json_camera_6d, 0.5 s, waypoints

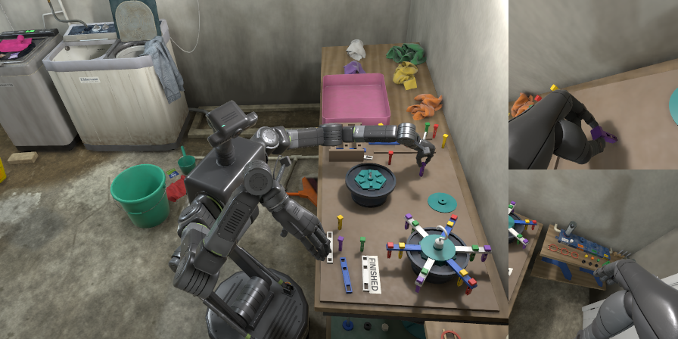R 127 180 1065, 11 74 66, 86 26 -44, 96, tips 15 -12 123, 21 106 124, 4 106 125, -13 107 122, -28 104 102. L 727 -28 1816, 13 73 67, -90 36 -22, 7, tips 16 -31 124, 16 -61 126, 7 -45 62, -10 -43 56, -22 -42 51. Base. Camera 1352, -12 -74 -66
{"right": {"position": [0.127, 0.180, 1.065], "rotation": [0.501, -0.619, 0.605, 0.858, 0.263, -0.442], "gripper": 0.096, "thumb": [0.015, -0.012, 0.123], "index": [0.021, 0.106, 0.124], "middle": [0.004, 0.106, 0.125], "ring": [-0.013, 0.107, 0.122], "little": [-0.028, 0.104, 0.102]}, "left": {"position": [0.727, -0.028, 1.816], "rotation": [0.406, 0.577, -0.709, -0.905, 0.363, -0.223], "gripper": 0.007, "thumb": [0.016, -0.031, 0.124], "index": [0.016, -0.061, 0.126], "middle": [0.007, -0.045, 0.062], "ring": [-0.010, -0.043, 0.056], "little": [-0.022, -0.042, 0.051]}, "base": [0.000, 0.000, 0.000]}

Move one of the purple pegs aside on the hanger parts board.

{"right": {"position": [0.127, 0.180, 1.065], "rotation": [0.501, -0.618, 0.605, 0.858, 0.262, -0.442], "gripper": 0.096, "thumb": [0.015, -0.012, 0.123], "index": [0.021, 0.106, 0.124], "middle": [0.004, 0.106, 0.125], "ring": [-0.013, 0.107, 0.122], "little": [-0.028, 0.104, 0.102]}, "left": {"position": [0.728, -0.028, 1.816], "rotation": [0.406, 0.577, -0.708, -0.905, 0.363, -0.223], "gripper": 0.016, "thumb": [0.016, -0.024, 0.125], "index": [0.016, -0.069, 0.126], "middle": [0.007, -0.044, 0.066], "ring": [-0.010, -0.041, 0.060], "little": [-0.021, -0.041, 0.052]}, "base": [0.000, 0.000, 0.000]}
